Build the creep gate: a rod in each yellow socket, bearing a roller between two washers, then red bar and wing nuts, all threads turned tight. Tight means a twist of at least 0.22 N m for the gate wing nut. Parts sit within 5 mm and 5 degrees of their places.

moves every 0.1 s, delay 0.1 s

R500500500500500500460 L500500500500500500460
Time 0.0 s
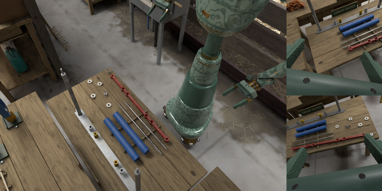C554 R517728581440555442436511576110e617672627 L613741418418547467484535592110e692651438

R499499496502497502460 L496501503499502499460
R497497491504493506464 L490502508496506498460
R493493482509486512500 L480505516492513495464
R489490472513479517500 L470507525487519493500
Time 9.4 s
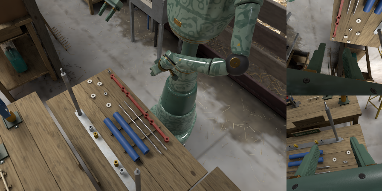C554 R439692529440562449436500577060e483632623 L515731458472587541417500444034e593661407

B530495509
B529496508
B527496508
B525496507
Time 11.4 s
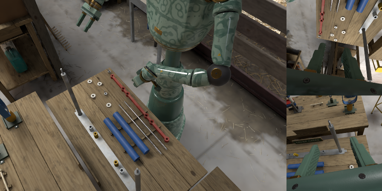C554 R413694507443562446431500573060e451634604 L493734442469587539421500439034e574663396

R501524500e501524500 L500524500e500524501
R500526500e501526499 L500527500e500525502
R500525500e501525499 L500526500e500524502
R500523500e500523500 L500523500e500522501
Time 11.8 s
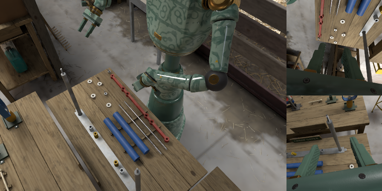C554 R413704507443562446431500573060e452644604 L493744442469587540421500439034e574672396

R500520500e500521500 L500520500e500521499
R500520500e500521500 L501519500e500521499
R501521500e500521500 L501521500e501522500
R501521500e500521500 L500521500e500522500
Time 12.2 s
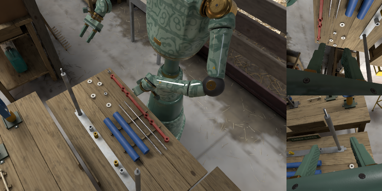C554 R413713507443562446431500573060e452653604 L493753442469587539421500439034e574682396

R500521500e500522500 L500521500e500522500
R500522501e500522500 L500521500e500522500
R500521501e500521500 L500521500e500521500
R500520500e500521500 L500521500e500521500
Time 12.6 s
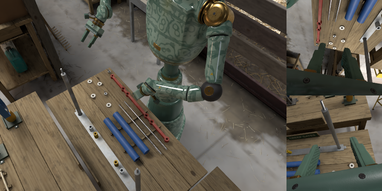C554 R413722507443562446431500573060e452662604 L493762442469587539421500439034e574691396

R501519500e500520500 L501519500e500521499
R501521500e500522500 L501521500e500522499
R500522500e500522500 L500522500e500523500
R500522500e500522499 L500523500e500523500
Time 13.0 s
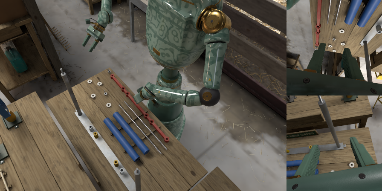C554 R413731508443562446431500573060e452671604 L493771442469587539421500439034e574700396

R500521500e499521500 L500521500e500522499
R500522500e500522500 L501522500e500522499
R501521500e500522500 L500521500e500522500
R501518500e500520500 L500519500e500521499
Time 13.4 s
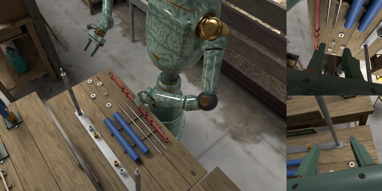C554 R413740507443562446431500572060e451680604 L493780442469587539421500439034e574709396

R500513500e499515501 L500513500e500518497
R500508500e499510501 L501507500e501512497
hold
L500500500
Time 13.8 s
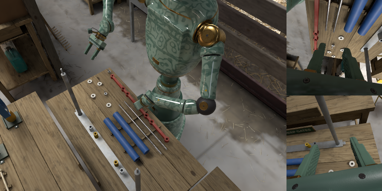C554 R413746507443562446431500572060e451687604 L493786442469587539421500439034e574717395

hold
hold
hold
L500501500
R500504500e500504500 L501504500e500504500
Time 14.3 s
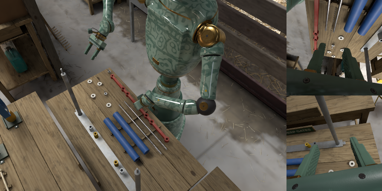C554 R413746507443562446431500573060e451687604 L493786442469587539421500439034e574717395

R500509501e500509500 L501509501e500509500
R500515500e500514500 L501515500e500515500
R500519500e499518500 L500519500e499519500
R500524500e499522499 L500524500e499523500
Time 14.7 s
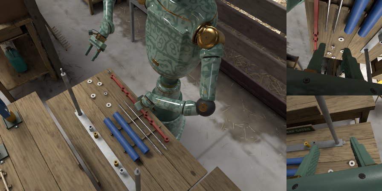C554 R413750507443562446431500572060e451690604 L493790442469587540421500439034e574720395

R500527500e499524499 L500527500e499525501
R500524500e499523499 L500524500e499524500
R500522500e499522500 L500522500e499523499
R501522500e499521500 L500522500e499523498
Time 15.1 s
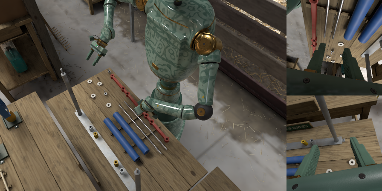C554 R413760507443562446431500572060e451699604 L493800442469587540421500439034e574730395

R501522500e498521500 L500522500e499523499
R500522500e498520500 L500522500e500523499
R500521501e498519500 L501520500e500522498
R500521501e498520500 L501521500e499522498
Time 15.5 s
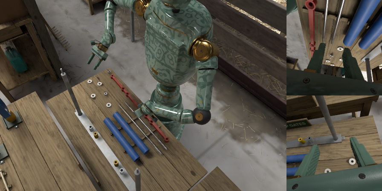C554 R413770507443562446431500572060e450708604 L493810442469587539421500439034e574739395

R500522500e498521499 L500522500e499523498
R500522500e498521499 L500523500e499523499
R500521500e498519499 L500521500e499522498
R501521500e498519499 L500521500e499522498
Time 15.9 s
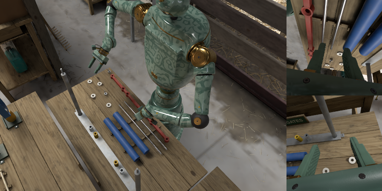C554 R413779507443562446431500572060e449717603 L493819442469587539421500439034e573749394

R501520500e497519499 L500520500e499522498
R500520500e497519499 L501520500e499522498
R500521500e497519499 L500521500e499522497
R500521500e497518499 L500521500e499522497
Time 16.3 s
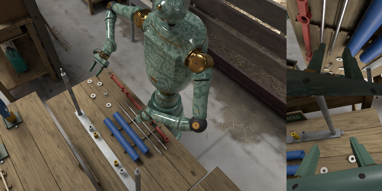C554 R413788507443562446431500572060e448725603 L493828442469587539421500439034e573758393

R500521500e497518499 L500521500e499523498
R500520500e497518499 L500520500e500522498
R501518500e497517499 L500519501e499522497
R501514500e496513499 L500515500e499520495
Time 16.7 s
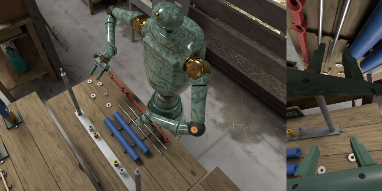C554 R413797507443562446431500572060e447732603 L493837442469587539421500439034e573767392

R500510501e496509500 L500510500e500516495
R500505500 L500504500
hold
hold
